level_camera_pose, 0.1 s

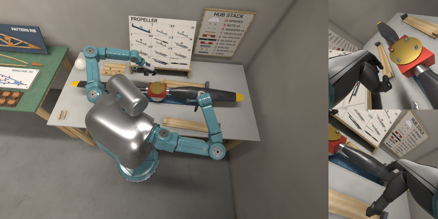R 268 906 549, 0 100 0, 31 0 95, 96, tips 15 -22 118, 21 115 118, 4 117 120. L -74 993 848, 1 100 1, -100 1 -6, 13, tips 17 -27 106, 17 -66 107, 6 -44 74. Base. Camera 1199, 4 88 47, 100 -4 0
R567727387500600500531500595096t500500500i500500500m500500500 L482748462501600501400501494013t500500500i500500500m500500500 B500500500

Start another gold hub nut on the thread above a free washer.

L468752470500600500402500480013m500501499
